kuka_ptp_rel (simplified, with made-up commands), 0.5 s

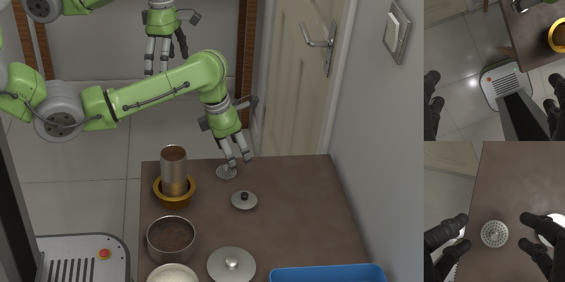R joints -14 -13 44 72 147 105 -122, 525 -88 65, 28 7 -96, 23 -97 0, 61, tips 19 -38 146, 18 39 147, -18 39 146, -18 -38 146. L joints -20 -44 86 79 120 155 -155, 380 65 213, 5 -12 -99, -38 -92 9, 126, tips 18 74 147, 18 -74 147, -18 -74 147, -18 74 147. Torso joints 774. Base. Camera 370 -1053 907, 8 76 -64, 100 -9 2

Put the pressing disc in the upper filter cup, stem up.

R: PTP_REL {A1 -0.10, A2 0.89, A3 -2.53, A4 -1.11, A5 1.70, A6 -3.73, A7 1.83}
R: GRIP(33.6)
R: SET_thumb({thumb_x -0.7, thumb_y 15.4, thumb_z 0.0})
R: SET_index({index_x 0.0, index_y -15.1, index_z 0.0})
R: SET_middle({middle_x 0.0, middle_y -15.0, middle_z 0.0})
R: SET_ring({ring_x 0.0, ring_y 15.7, ring_z 0.0})
